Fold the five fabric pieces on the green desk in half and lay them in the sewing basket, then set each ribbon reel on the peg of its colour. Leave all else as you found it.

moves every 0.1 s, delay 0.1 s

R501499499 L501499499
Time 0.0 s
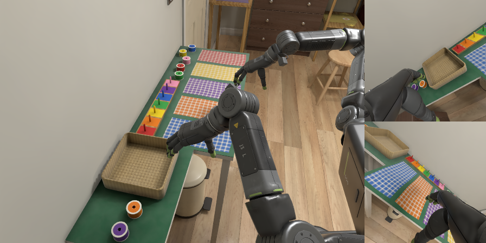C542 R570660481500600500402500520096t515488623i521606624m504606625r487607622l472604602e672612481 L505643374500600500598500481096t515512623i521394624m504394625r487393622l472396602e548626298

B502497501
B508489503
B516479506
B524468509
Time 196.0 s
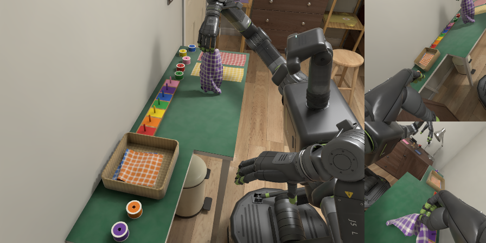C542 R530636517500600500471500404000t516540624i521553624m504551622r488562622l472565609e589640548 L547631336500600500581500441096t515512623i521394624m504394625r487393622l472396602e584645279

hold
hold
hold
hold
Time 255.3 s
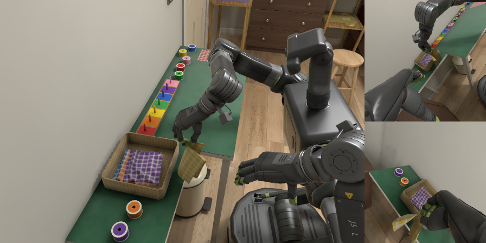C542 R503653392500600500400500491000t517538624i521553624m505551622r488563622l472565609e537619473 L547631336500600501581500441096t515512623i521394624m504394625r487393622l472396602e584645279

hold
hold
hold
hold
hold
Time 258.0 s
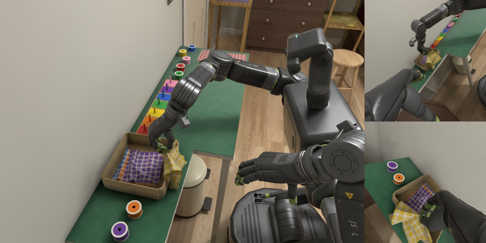C542 R483667397517598496402517491000t517538624i521552624m505551622r488563622l472565609e532630472 L547631336500600501581500441096t515512623i521394624m504394625r487393622l472396602e584645279

R489511504499500497500
R489510504499500497500
R489510504499500497500
R489509504499500497500
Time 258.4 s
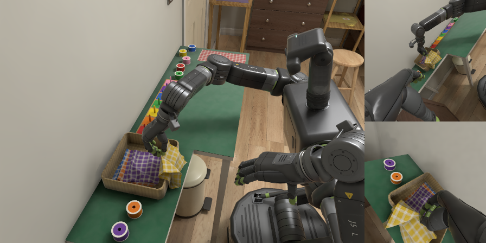C542 R478672398522597495403522491000t517538624i521552624m505551622r488563622l472565609e531635470 L547631336500600501581500441096t515512623i521394624m504394625r487393622l472396602e584645279

R488508504
R489506504
R489504504500501500500
R491502504
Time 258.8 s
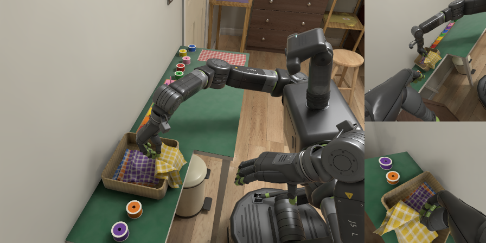C542 R473676399525597494403524490000t517538624i521553624m505551622r488563622l472565609e531637468 L547631336500600501581500441096t515512623i521394624m504394625r487393622l472396602e584645279

R493501503
hold
hold
hold
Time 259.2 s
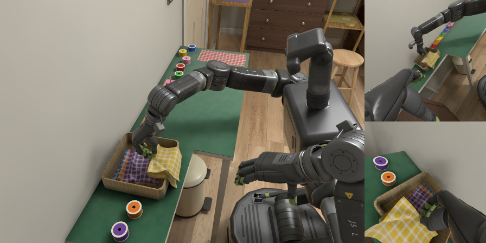C542 R470676400525597494403524491000t517538624i521553624m505551622r488563622l472565609e531638467 L547631336500600501581500441096t515512623i521394624m504394625r487393622l472396602e584645279

hold
hold
hold
hold
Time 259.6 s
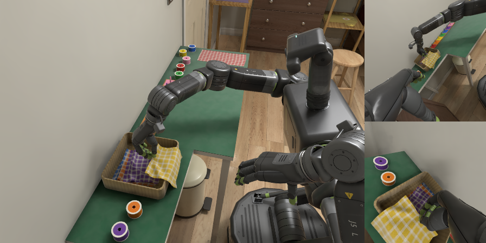C542 R470676400525597494403524491000t517538624i521553624m505551622r488563622l472565609e531638467 L547631336500600501581500441096t515512623i521394624m504394625r487393622l472396602e584645279

hold
hold
hold
hold
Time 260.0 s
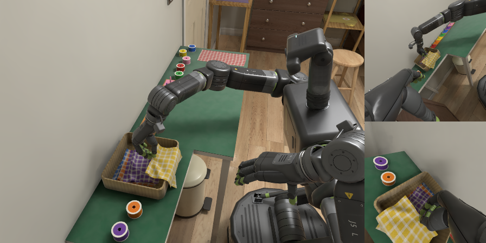C542 R470676400525597494403524491000t517538624i521553624m505551622r488563622l472565609e531638467 L547631336500600501581500441096t515512623i521394624m504394625r487393622l472396602e584645279

hold
R498499501500500501500
R495499502500500503500
R492499502501501505500
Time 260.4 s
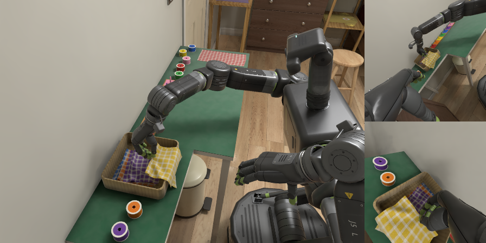C542 R469676400523597494403523491000t517538624i521553624m505551622r488563622l472565609e531638466 L547631336500600501581500441096t515512623i521394624m504394625r487393622l472396602e584645279

R491499503502502506500
R489499503502502508500
R488500504502502509500
R487500505502503509500
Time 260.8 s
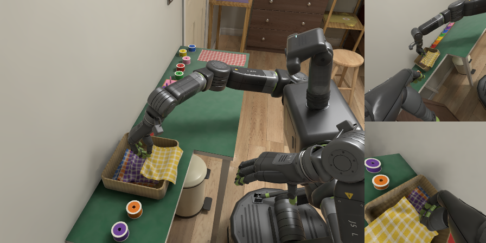C542 R465677400515599496401515494000t517538624i521553624m505551622r488563622l472565609e531638466 L547631335500600501581500441096t515512623i521394624m504394625r487393622l472396602e584645279

R487501504503503509500e501497497
R487502503503503509500
R488503503502502509500
R488505504501502508500
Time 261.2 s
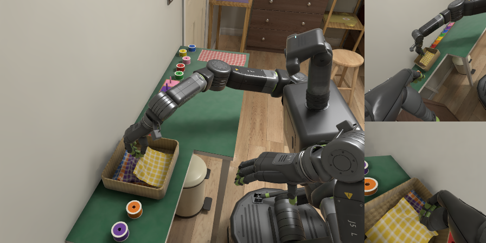C542 R458678402501600500400501498000t517538624i521553624m505551622r488563622l472565609e531637466 L547631335500600501581500441096t515512623i521394624m504394625r487393622l472396602e584645279

R488507504501502506500
R489509504501502505500
R490510503501502504500
R492509502501502504500
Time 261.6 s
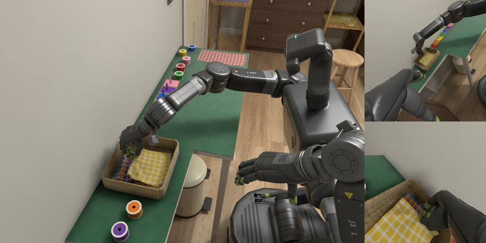C542 R453682403494600501400494501000t517538624i521553624m505551622r488563622l472565609e531639465 L547631336500600501581500441096t515512623i521394624m504394625r487393622l472396602e584645279

R493508502501502504500
R495507502500502504500
R496505502
R498502502500501501500
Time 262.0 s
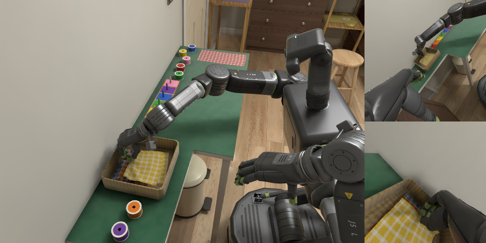C542 R450685403490599502401490503000t517538624i521553624m505551622r488563622l472565609e530642464 L547631336500600501581500441096t515512623i521394624m504394625r487393622l472396602e584645279

hold
hold
hold
hold
Rt497493500i499510501m499513503l500499500
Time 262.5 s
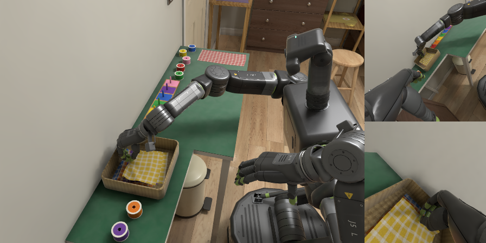C542 R450685404490599502401490504000t517538624i521553624m505551622r488563622l472565609e530642464 L547631336500600501581500441096t515512623i521394624m504394625r487393622l472396602e584645279

Rt497490500i499514502m499517504r500501500l500501500
Rm499511502
Rt499497500i500503500m500502500
hold
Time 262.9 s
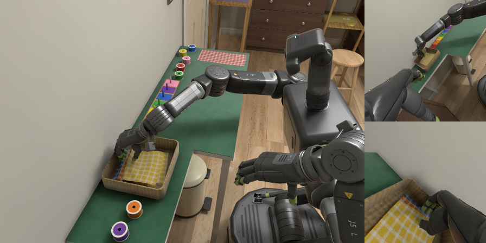C542 R450685404490599502401490504020t514529624i521565625m504565625r488564622l472566609e530642464 L547631336500600501581500441096t515512623i521394624m504394625r487393622l472396602e584645279

Rt500501500
Rm500499500
Ri500499500
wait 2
R501497501
R501493501
R501488501
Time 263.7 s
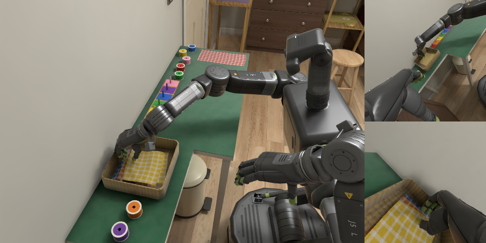C542 R449685404490599502401490504018t515530624i521563625m504563625r488564622l472566609e530642464 L547631336500600501581500441096t515512623i521394624m504394625r487393622l472396602e584645279

R502484501
R504482502
R508481504
R512482506500500499500
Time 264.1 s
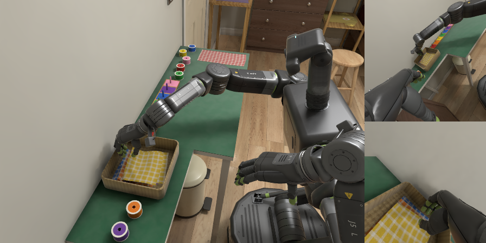C542 R451678404490599502401490504018t515530624i521563625m504563625r488564622l472566609e531638464 L547631335500600501581500441096t515512623i521394624m504394625r487393622l472396602e584645279

R515484507500501498500e503486510
R516487507e502488510
R516488507499501499500
R514491506499501498500
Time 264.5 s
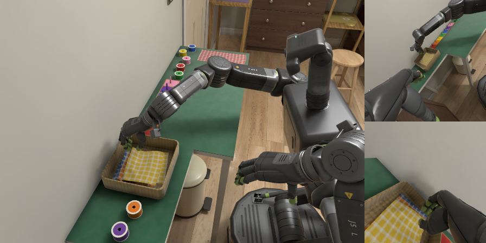C542 R456673406491600502400491505018t515530624i521563625m504563625r488564622l472566609e531634470 L547631336500600501581500441096t515512623i521394624m504394625r487393622l472396602e584645279

R511492506
R507494504
R504496502
hold
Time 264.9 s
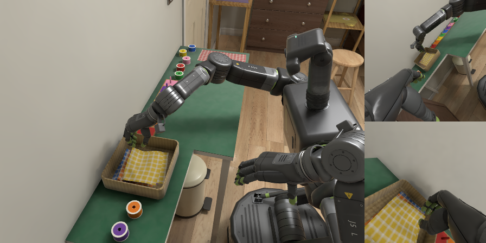C542 R459671408493600502400493506018t515530624i521563625m504563625r488564622l472566609e532633472 L547631336500600501581500441096t515512623i521394624m504394625r487393622l472396602e584645279

hold
hold
R503501499
R505504497500501499500
R506507494
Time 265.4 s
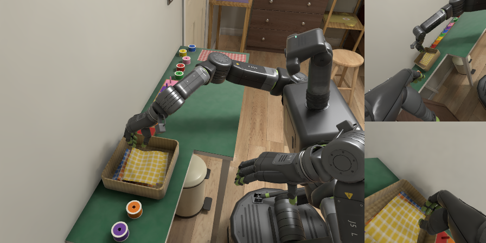C542 R460672407493600502400493506018t515530624i521563625m504563625r488564622l472566609e532633472 L547631336500600501581500441096t515512623i521394624m504394625r487393622l472396602e584645279

R507508492499502498500
R508510491499502498500
R509511490499503497500
R509513490499503497500
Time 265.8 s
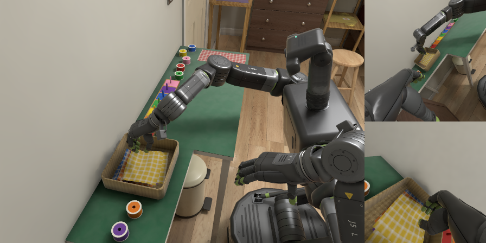C542 R462676404496600501400496508018t515530624i521563625m504563625r488564622l472566609e531634470 L547631336500600501581500441096t515512623i521394624m504394625r487393622l472396602e584645279

R509513490499503497500
R508514492
R507515493500501499500
R505517496
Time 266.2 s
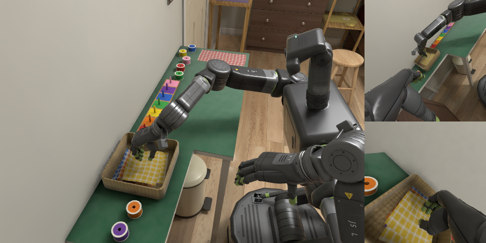C542 R465681400499600500401499512018t515530624i521563625m504563625r488564622l472566609e531637467 L547631335500600501581500441096t515512623i521394624m504394625r487393622l472396602e584645279

R504518498e499506497
R505516500
R507513501
R512507503
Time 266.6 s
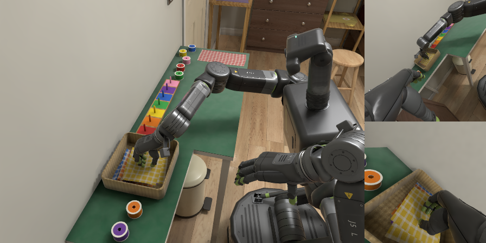C542 R467689399500600500401500512018t515530624i521563625m504563625r488564622l472566609e530640467 L547631336500600501581500441096t515512623i521394624m504394625r487393622l472396602e584645279

R516501504
R514492503
R508485501
R503480501
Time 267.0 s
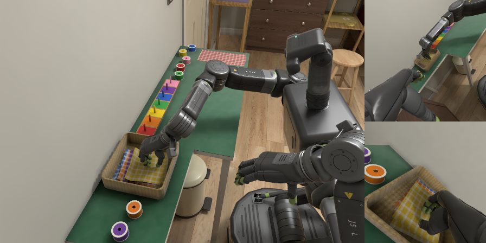C542 R472688400500600500401499512018t515530624i521563625m504563625r488564622l472566609e530639470 L547631336500600501581500441096t515512623i521394624m504394625r487393622l472396602e584645279

R501479500
R501478501
R502480501
R501480501
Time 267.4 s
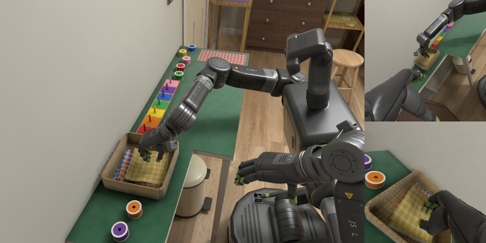C542 R472680400500600501401500512018t515530624i521563625m504563625r488564622l472566609e531635469 L547631336500600501581500441096t515512623i521394624m504394625r487393622l472396602e584645279

R501482501
R501486501e502491496
R501489501
hold
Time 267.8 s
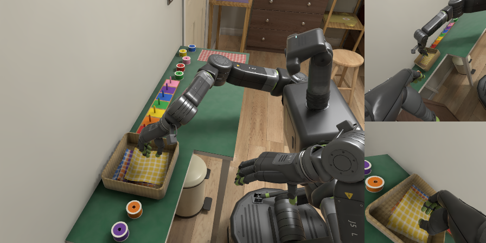C542 R472674400500600501401500512018t515530624i521563625m504563625r488564622l472566609e532632469 L547631336500600501581500441096t515512623i521394624m504394625r487393622l472396602e584645279

hold
hold
R505495510499501500500t500497500i500503500m500503500r500503500l500503500
R510491520t500492500i500509500m500508500r500509500l500508500
R515487531500502500500t501490500i500511500m500510500r500511500l500510500
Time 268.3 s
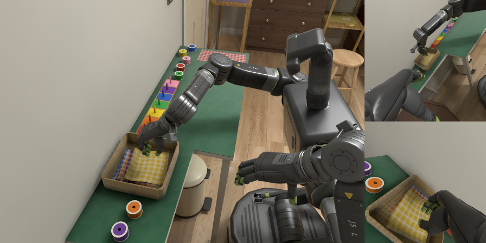C542 R472674400500600500401500512019t514529624i521564625m504564625r488564622l472567609e532632470 L547631335500600501581500441096t515512623i521394624m504394625r487393622l472396602e584645279

R518485538500502500500
R521485545500502500500t500496500e509491543
R523487551500502500500e513490548
R524491553
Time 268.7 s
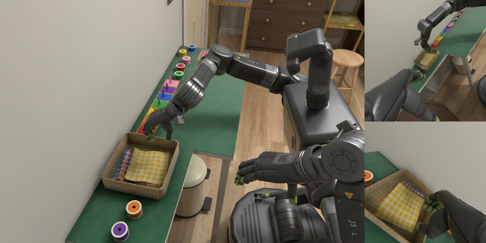C542 R480668417499600500401499515040t515520624i521575625m504574625r488575622l472576609e536628490 L547631336500600501581500441096t515512623i521394624m504394625r487393622l472396602e584645279

R524495553500501499500
R524499554500501499500
R524500554e525505550
R524501554501501499500e528504547
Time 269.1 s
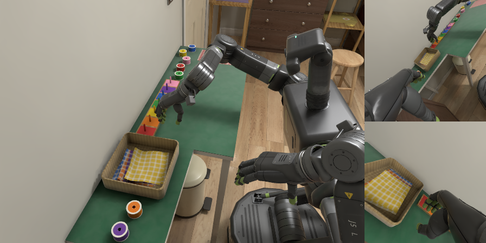C542 R489667438499600499401499517040t515519625i521575625m504574625r488575622l472576609e544629511 L547631336500600501581500441096t515512623i521394624m504394625r487393622l472396602e584645279

R524500555501502499500e531505545
R525501555e535507544
R524499554500501500500
R524500554500501500500
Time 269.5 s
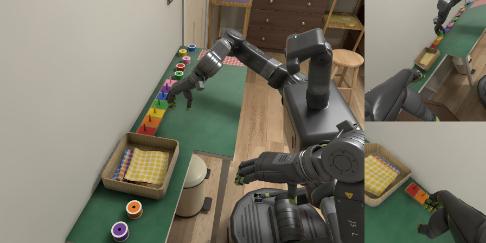C542 R497667457500600500402500518040t515519625i521575625m504574625r488575622l472576609e554631524 L547631336500600501581500441096t515512623i521394624m504394625r487393622l472396602e584645279

R524500554
R524500553500501499500
R524500554
R524500554500501500500
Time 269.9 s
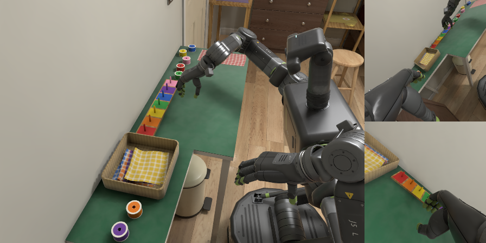C542 R507667481500600500402500520040t515519625i521575625m504574625r488575622l472576609e576638543 L547631336500600501581500441096t515512623i521394624m504394625r487393622l472396602e585645279

R524500554500501500500
R524500554
R524500553501501500500
R524500553501502500500
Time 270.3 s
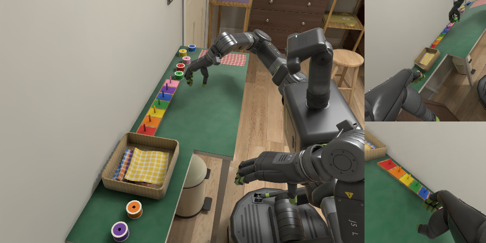C542 R515668500500600500402500521040t515519625i521575625m504574625r488575622l472576609e592644549 L547631336500600501581500441096t515512623i521394624m504394625r487393622l472396602e584645279

R524500553
R524500554
R524501553500501500500
R524500554
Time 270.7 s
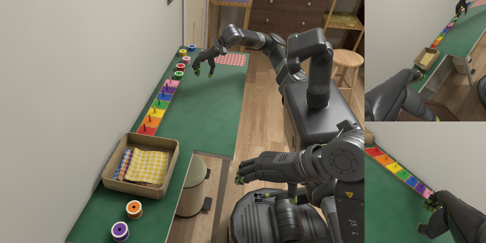C542 R525668523500600500403499522040t515519625i521575625m504574625r488575622l472576609e616651552 L547631336500600501581500441096t515512623i521394624m504394625r487393622l472396602e584645279

R524500554500502500500e534513497
R523502554e528513496
R521504553e524513495
R520506554e521509495
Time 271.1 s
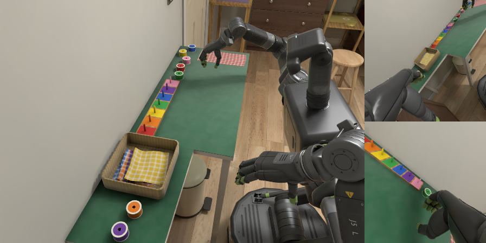C542 R535669545499600500403500524040t515519625i521575625m504574625r488575622l472576609e629656550 L547631336500600500581500441096t515512623i521394624m504394625r487393622l472396602e584645279

R520508554500501499500e516507496
R519508554e512505496
R518508554e509504497
R518509555e506503498
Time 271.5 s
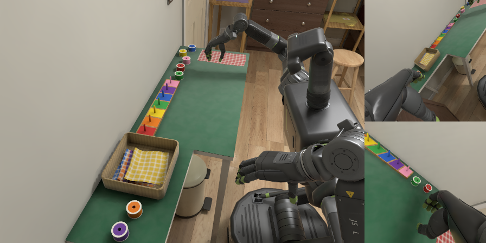C542 R542672566500600499403500525040t515519625i521575625m504574625r488575622l472576609e634658549 L548631336500600500581500441096t515512623i521394624m504394625r487393622l472396602e584645279

R518509554501501500500e502502500
R518509554
R518508554
R519510554
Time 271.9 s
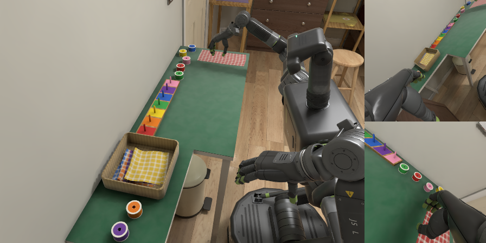C542 R549676588500600499403500526040t515519625i521575625m504574625r488575622l472576609e633658549 L548630336500600500581500441096t515512623i521394624m504394625r487393622l472396602e584645279

R517512551501501500500
R514518543
R511525534
R507527520
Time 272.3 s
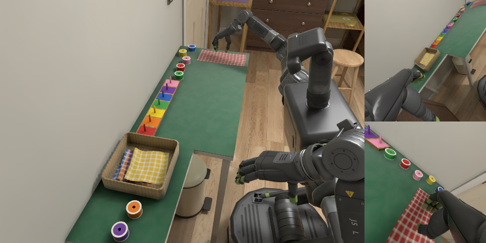C542 R556682608500600499404500526040t515519625i521575625m504574625r488575622l472576609e629656550 L547630336500600500581500441096t515512623i521394624m504394625r487393622l472396602e584645279

R503525510
R501518502
R500511500
R500505499
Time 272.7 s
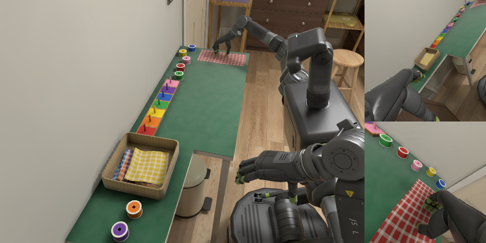C542 R557691612500600500404500526040t515519625i521575625m504574625r488575622l472576609e629656550 L547630336500600500581500441096t515512623i521394624m504394625r487393622l472396602e584645279

R500503499
R500501499
hold
hold
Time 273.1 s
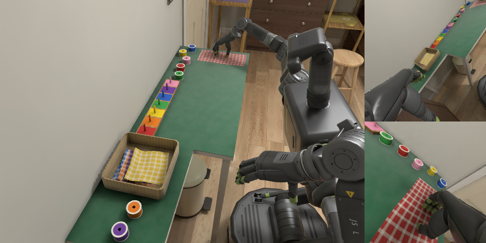C542 R557693612500600500404500526040t514519624i521575625m504574625r488575622l472576609e630657550 L548630336500600500581500441096t515512623i521394624m504394625r487393622l472396602e584645279

Rt502513500i501490501m500489500r500489500l500490500
hold
Rt503519499i500489500m500489500
Rt502510499i499486498
Rt500502500i499485497
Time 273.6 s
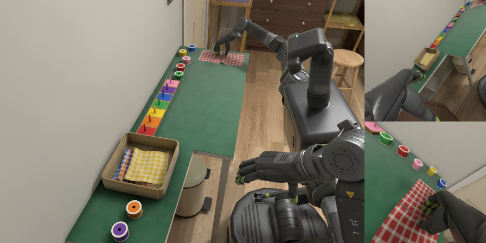C542 R557693612500600500404499526018t516532625i522567627m504563625r488565622l472567609e630657550 L548631336500600500581500441096t515512623i521394624m504394625r487393622l472396602e584645279

Rt500497500i499484495
Ri500496499
Ri500506502
Ri501509503
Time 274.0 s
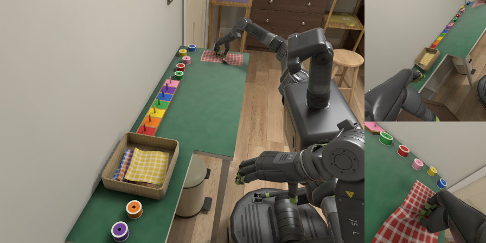C542 R556693612500600500404500526006t517535624i520551623m504561625r488564622l472567609e630657550 L548631336500600500581500441096t515512623i521394624m504394625r487393622l472396602e584645279

Ri500507501
hold
hold
hold
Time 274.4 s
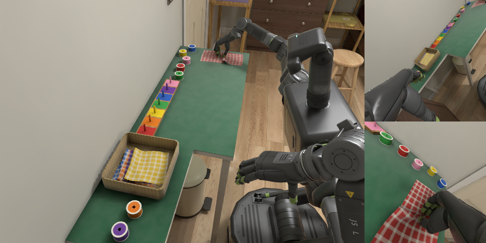C542 R557693612500600500404500526011t517534624i521560625m504561625r488564622l472567609e630657550 L547630336500600500581500441096t515512623i521394624m504394625r487393622l472396602e584645279

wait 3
R501500500
R501499500
hold
hold
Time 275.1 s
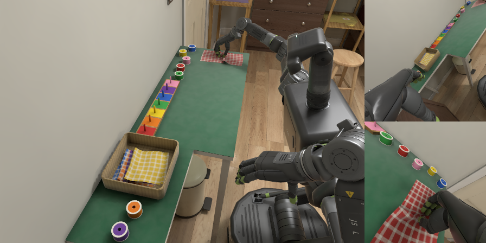C542 R557693612500600500404500526012t517534624i521561625m504561625r488564622l472567609e630657550 L547630336500600500581500441096t515512623i521394624m504394625r487393622l472396602e584645279

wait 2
Rt501509499i500489497m500489496r500498500l501498500
hold
Ri500492498
hold
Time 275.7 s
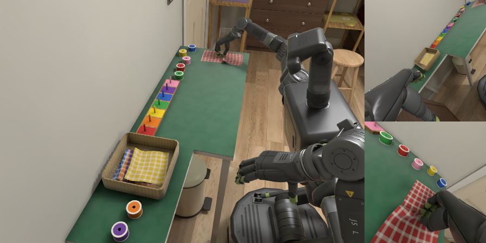C542 R557693612500600500404500526000t518539624i521553623m504551622r488563622l473565609e630657550 L548630336500600500581500441096t515512623i521394624m504394625r487393622l472396602e584645279

hold
Rt500504499
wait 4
R499500499
R498500498
hold
R499500498
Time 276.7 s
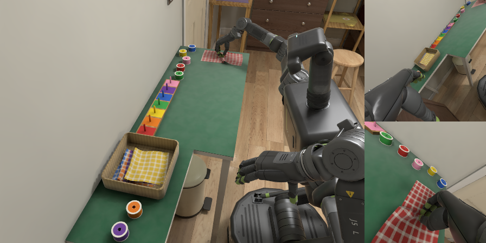C542 R557693612500600500404500526000t517539624i521553624m504550622r488562622l473565609e630657550 L548630336500600500581500441096t515512623i521394624m504394625r487393622l472396602e584645279

hold
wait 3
R500498499
R500495499
R500492500
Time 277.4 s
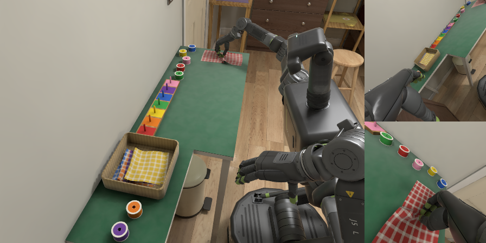C542 R556693611500600500404500526000t517539624i521553624m504550622r488562622l473565609e630657550 L548630336500600500581500441096t515512623i521394624m504394625r487393622l472396602e584645279

R500489500
R500485499
R500482499
R500480499
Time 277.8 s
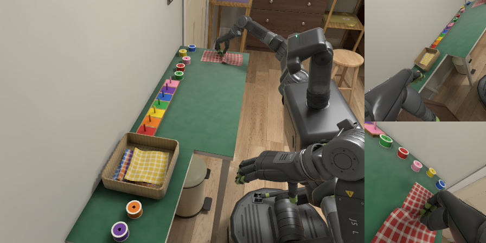C542 R556688611500600500404500526000t517540624i521553624m504550622r488562622l473565609e629656550 L547630336500600500581500441096t515512623i521394624m504394625r487393622l472396602e584645279

R499478499
R499476499
R500477499
R500485499
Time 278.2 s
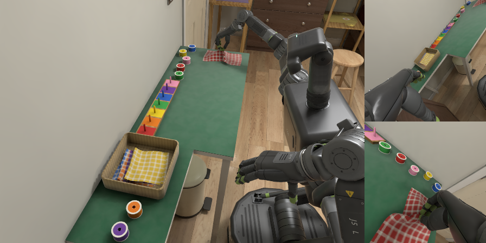C542 R556680612500600500404500527000t517540624i521553624m504550622r488562622l473565609e626655551 L547630336500600500581500441096t515512623i521394624m504394625r487393622l472396602e584645279

hold
hold
hold
hold
